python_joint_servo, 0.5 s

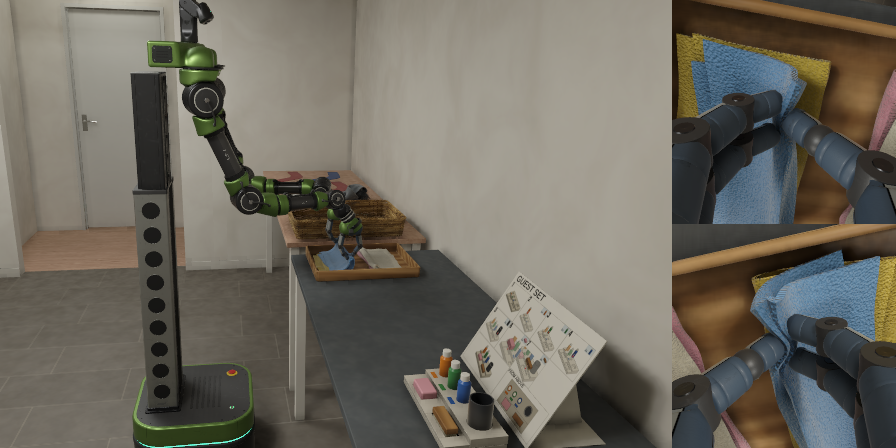R joints -14 17 75 -15 -54 -155, 623 -105 888, -1 0 -100, -100 9 1, 0, tips 0 -8 146, 12 10 147, -12 9 147. L joints -17 14 79 -17 -56 -154, 607 94 893, 0 1 -100, 100 9 0, 0, tips 0 8 146, 12 -9 147, -12 -9 147. Torso joints 748. Base. Camera 181 -2211 1632, 17 95 -28, 98 -17 3
right.servo_j([-0.253, 0.292, 1.305, -0.267, -0.950, -2.712])
right.gripper.move(0.000)
right.move_thumb(0.000, -0.008, 0.146)
right.move_index(0.012, 0.010, 0.147)
right.move_middle(-0.012, 0.009, 0.147)
left.servo_j([-0.292, 0.251, 1.374, -0.303, -0.985, -2.682])
left.gripper.move(0.000)
left.move_thumb(0.000, 0.008, 0.146)
left.move_index(0.012, -0.009, 0.147)
left.move_middle(-0.012, -0.009, 0.147)
torso.move(0.748)
base.move(0.000, 0.000, 0.000)

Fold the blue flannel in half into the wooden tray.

right.servo_j([-0.245, 0.355, 1.147, -0.283, -0.855, -2.689])
right.move_thumb(0.000, 0.016, 0.133)
right.move_index(0.012, -0.009, 0.138)
right.move_middle(-0.012, -0.009, 0.139)
left.servo_j([-0.278, 0.310, 1.221, -0.316, -0.890, -2.661])
left.move_thumb(0.000, -0.016, 0.133)
left.move_index(0.012, 0.011, 0.138)
left.move_middle(-0.012, 0.010, 0.138)
